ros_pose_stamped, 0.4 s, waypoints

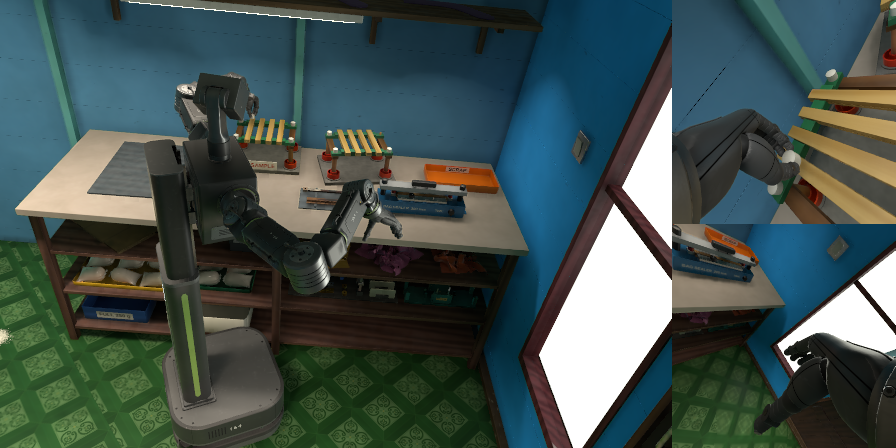R 444 -297 280, 0 0 -100, 100 0 0, 81, tips 13 -10 103, 18 89 104, 3 90 105, -11 90 102, -24 88 86. L 343 759 201, 1 0 -100, -77 -64 -1, 15, tips 12 -23 104, 18 -50 106, 4 -52 105, -11 -44 102, -23 -45 92. Base. Camera -201 -1307 1184, 35 72 -59, 92 -38 8
right_pose: {position: {x: 0.4441, y: -0.2973, z: 0.2796}, orientation: {x: 0.708, y: 0.707, z: 0.000, w: 0.003}}
right_gripper: {position: 0.0806}
right_thumb: {thumb_x: 0.0125, thumb_y: -0.0104, thumb_z: 0.1033}
right_index: {index_x: 0.0177, index_y: 0.0890, index_z: 0.1043}
right_middle: {middle_x: 0.0033, middle_y: 0.0896, middle_z: 0.1053}
right_ring: {ring_x: -0.0105, ring_y: 0.0899, ring_z: 0.1022}
right_little: {little_x: -0.0237, little_y: 0.0878, little_z: 0.0858}
left_pose: {position: {x: 0.3433, y: 0.7590, z: 0.2010}, orientation: {x: -0.904, y: 0.427, z: -0.004, w: 0.001}}
left_gripper: {position: 0.0153}
left_thumb: {thumb_x: 0.0124, thumb_y: -0.0229, thumb_z: 0.1044}
left_index: {index_x: 0.0179, index_y: -0.0499, index_z: 0.1058}
left_middle: {middle_x: 0.0039, middle_y: -0.0515, middle_z: 0.1054}
left_ring: {ring_x: -0.0105, ring_y: -0.0438, ring_z: 0.1021}
left_little: {little_x: -0.0229, little_y: -0.0455, little_z: 0.0915}
base: {forward: 0.0000, left: 0.0000, turn_left: 0.000}

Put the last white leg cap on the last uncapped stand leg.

right_pose: {position: {x: 0.4509, y: -0.3004, z: 0.2757}, orientation: {x: 0.708, y: 0.707, z: -0.001, w: 0.000}}
left_pose: {position: {x: 0.3496, y: 0.7562, z: 0.2010}, orientation: {x: -0.904, y: 0.427, z: -0.001, w: 0.001}}
left_gripper: {position: 0.0001}
left_thumb: {thumb_x: 0.0134, thumb_y: -0.0301, thumb_z: 0.1027}
left_index: {index_x: 0.0174, index_y: -0.0439, index_z: 0.1038}
left_middle: {middle_x: 0.0031, middle_y: -0.0500, middle_z: 0.1041}
left_ring: {ring_x: -0.0105, ring_y: -0.0437, ring_z: 0.1022}
left_little: {little_x: -0.0228, little_y: -0.0452, little_z: 0.0914}
base: {forward: 0.0804, left: -0.0207, turn_left: -0.067}
